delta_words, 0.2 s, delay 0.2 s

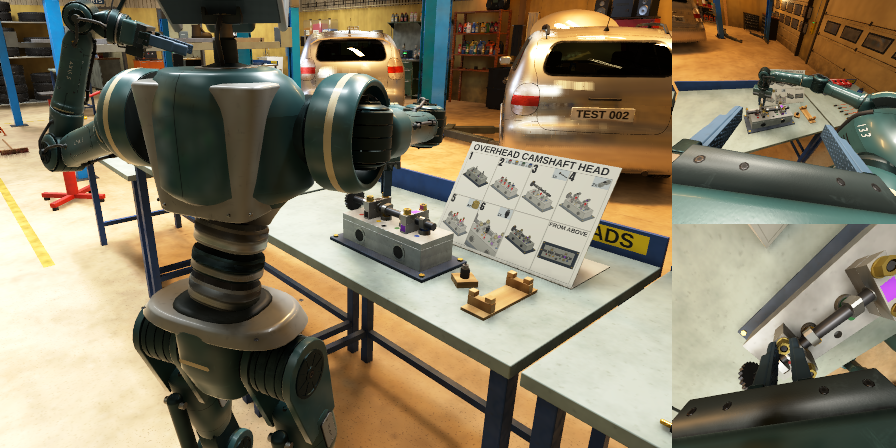R 135 401 1344, 0 100 0, 17 0 -99, 16. L -329 23 1158, 94 31 16, 17 0 -99, 110. Base. Camera 554, 0 35 94, 100 1 0

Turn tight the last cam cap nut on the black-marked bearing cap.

R left 1 cw 27 close 7 L right 0 B500500500
